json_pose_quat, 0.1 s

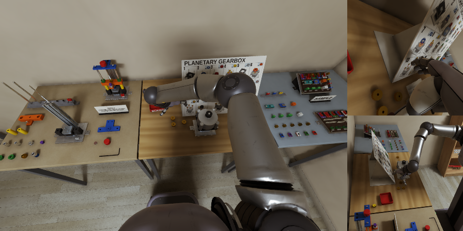R 539 -30 96, 0 0 -100, 50 -87 0, 81, tips 13 -29 92, 18 106 93, 3 106 95, -10 105 93. Base. Camera 122 -6 669, 55 -4 -83, -7 -100 0
{"arm": {"position": [0.539, -0.030, 0.096], "rotation": [0.002, 0.966, 0.259, -0.001], "gripper": 0.081, "thumb": [0.013, -0.029, 0.092], "index": [0.018, 0.106, 0.093], "middle": [0.003, 0.106, 0.095], "ring": [-0.010, 0.105, 0.093]}, "base": [0.000, 0.000, 0.000]}

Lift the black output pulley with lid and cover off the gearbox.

{"arm": {"position": [0.531, -0.049, 0.117], "rotation": [0.001, 0.975, 0.221, -0.002], "thumb": [0.013, -0.019, 0.099], "index": [0.018, 0.094, 0.101], "middle": [0.003, 0.094, 0.103], "ring": [-0.010, 0.093, 0.101]}}
